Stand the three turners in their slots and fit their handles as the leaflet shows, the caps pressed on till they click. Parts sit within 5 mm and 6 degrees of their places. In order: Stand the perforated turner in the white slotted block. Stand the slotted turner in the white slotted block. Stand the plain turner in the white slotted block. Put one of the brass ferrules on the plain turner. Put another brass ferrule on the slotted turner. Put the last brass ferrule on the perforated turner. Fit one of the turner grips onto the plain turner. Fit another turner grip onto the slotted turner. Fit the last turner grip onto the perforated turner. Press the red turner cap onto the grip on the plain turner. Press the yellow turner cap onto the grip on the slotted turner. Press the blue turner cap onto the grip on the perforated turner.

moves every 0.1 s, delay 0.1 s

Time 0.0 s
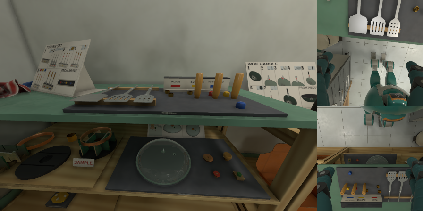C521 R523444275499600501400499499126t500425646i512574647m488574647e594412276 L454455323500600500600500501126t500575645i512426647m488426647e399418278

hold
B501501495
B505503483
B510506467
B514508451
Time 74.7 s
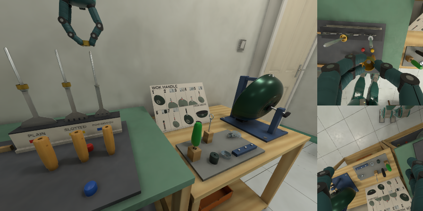C521 R571458283500600500400500499126t500425646i512574647m488574647e623436242 L441483345500600500593500537013t500515646i512486646m488484647e409446281

L495502516
L496504516
L497506513
L498508507
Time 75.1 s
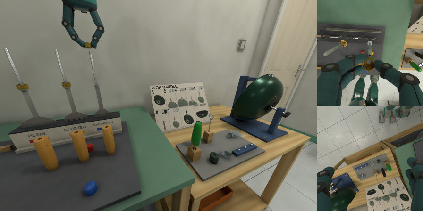C521 R571458283500600500400500499126t500425646i512574647m488574647e623436242 L439484350500600500593500537013t500515646i512486646m488484647e416447283

L499509502
L500506500
hold
hold
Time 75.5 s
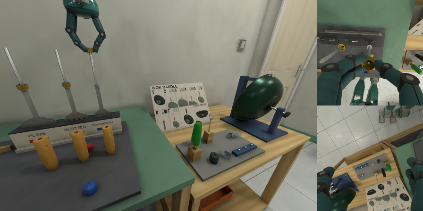C521 R571458283500600500400500499126t500425646i512574647m488574647e623436242 L439487352500600500593500538013t500515646i512486646m488484647e415448284

L500508500
L500517500
L499527500
L500532501
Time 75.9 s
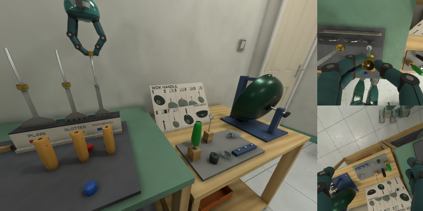C521 R571458283500600500400500499126t500425646i512574647m488574647e623436242 L439492352500600500593500537013t500515646i512486646m488484647e413452284

L500536500
L500536500
L500529501
L500520501t500488495i500508497m500512495
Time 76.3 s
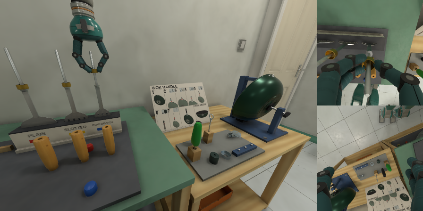C521 R571458283500600500400500499126t500425646i512574647m488574647e623436242 L439506351500600500593501537013t500515646i512486646m488484647e410457284

L500511500t500496499i500503499m500504499
Lt500501500i500499500m500499500
Lt500502500i500498500m500498500
Lt500503500i500497500m500497500
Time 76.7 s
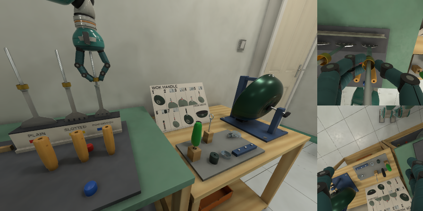C521 R571458283500600500400500499126t500425646i512574647m488574647e623436242 L439511351500600500593500537016t500517646i512484647m488483647e409460284

Lt500504500i500496500m500496500
Lt500509500i500491500m500491500
Lt500507499i500493500m500494499
hold
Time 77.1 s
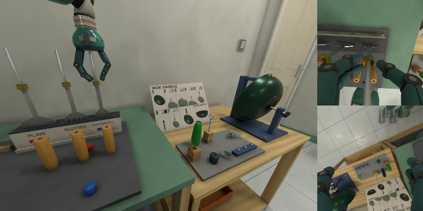C521 R571458283500600500400500499126t500425646i512574647m488574647e623436242 L439511352500600500593500537026t500522646i512480647m488478647e409460284

hold
hold
hold
L501490499t500503500i500497500m500498500
L502480496
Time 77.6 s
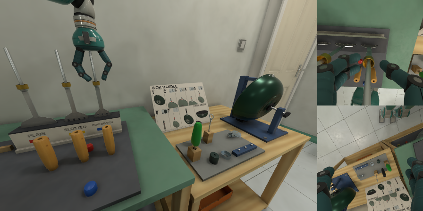C521 R571458283500600500400500499126t500425646i512574647m488574647e623436242 L439511351500600500593500537034t500526645i512475647m488475646e409459284

L505476488i500498500
L507480478
L506490470e478490487
L502504466
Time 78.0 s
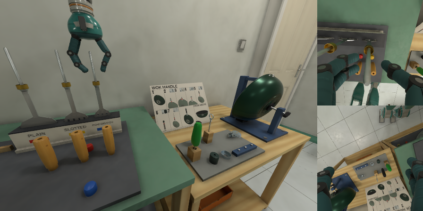C521 R571458283500600500400500499126t500425646i512574647m488574647e623436242 L441502345500600500593500537039t500529645i512473647m488473646e403455280

L495518463
L489528462
L485532462
L484533462
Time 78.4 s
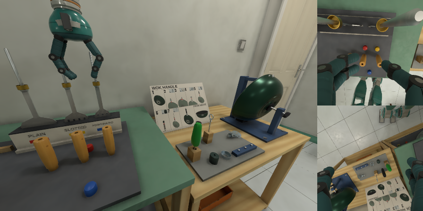C521 R571458283500600500400500499126t500425646i512574647m488574647e623436242 L439510329499600501593500537039t500529645i512473647m488473646e388458271

L483535463
L481535465
L479535468
L479534471
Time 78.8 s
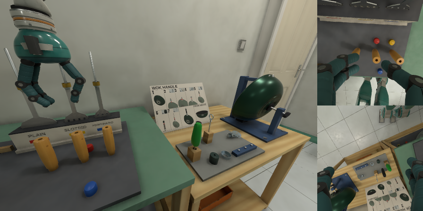C521 R571458283500600500400500499126t500425646i512574647m488574647e623436242 L431526313500600500593500537039t500529645i512473647m488473646e376462260

L483527478
L488518485
L494509493
L497504498
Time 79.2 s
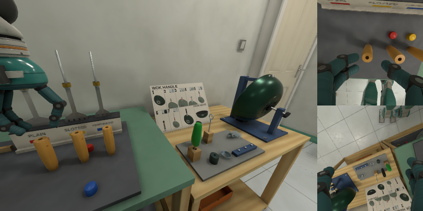C521 R571458283500600500400500499126t500425646i512574647m488574647e623436242 L425535305500600500593500537039t500529645i512473647m488473646e372464254

L499501500
hold
hold
L500510500
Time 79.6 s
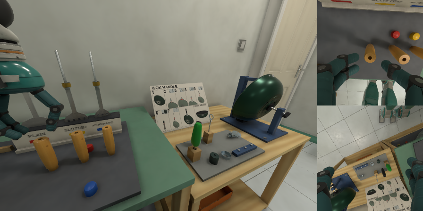C521 R571458283500600500400500499126t500425646i512574647m488574647e623436242 L424536304500600500593500537039t500529645i512473647m488473646e371464253

L500521501e501505503
L500525500
L500521501
L500513500
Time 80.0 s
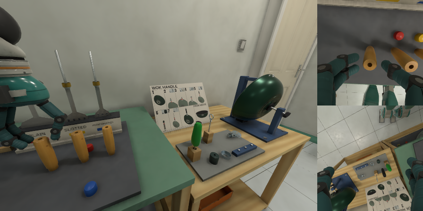C521 R571458283500600500400500499126t500425646i512574647m488574647e623436242 L424546304500600500593500537039t500529645i512473647m488473646e372467255

hold
hold
Lt500496500i500505500m500504500
Lt500495500
Lt500495500i500505500m500504500
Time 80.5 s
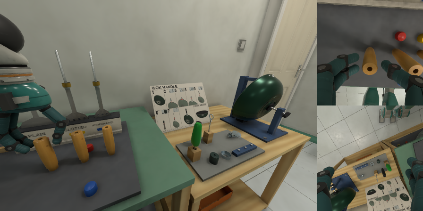C521 R571458283500600500400500499126t500425646i512574647m488574647e623436242 L424547304500600500593500537035t500527645i512475647m488474646e372468255

Lt500495500i500505500m500504500
Lt500495500i500505500m500504500
Lt500495500i500505500m500504500
Lt500495500i500505500m500504500
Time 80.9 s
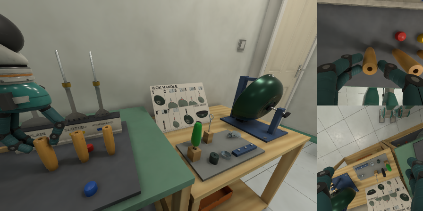C521 R571458283500600500400500499126t500425646i512574647m488574647e623436242 L424547304500600500593500537025t500521645i512480647m488479646e372468255

Lt500495500i500505500m500504500
Lt500501500i500503500m500499500
Lt500493497i500506497m500505498
Lt500484493i500511495m500511496
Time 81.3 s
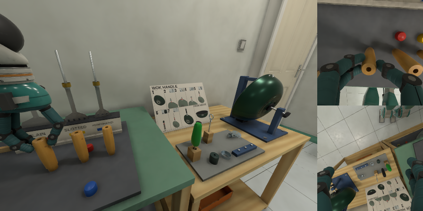C521 R571458283500600500400500499126t500425646i512574647m488574647e623436242 L424547304500600500593500537020t500519646i512484647m488481647e372468255

Lt500478490i500515493m500516494
Lt500480491i500514494
Lm500516494
hold
